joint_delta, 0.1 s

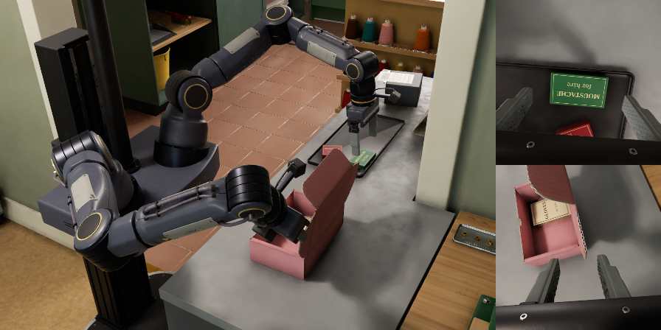R joints 33 75 105 57 -69 102 -48, 598 -172 195, -1 61 -79, 98 -15 -12, 45. L joints 59 50 68 84 -69 76 16, 519 400 69, 11 0 -99, -1 -100 0, 108. Torso joints 516. Base. Camera 1002 -901 888, -47 69 -55, 84 54 -4

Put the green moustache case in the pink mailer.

L501499500503498497505500 B500500500
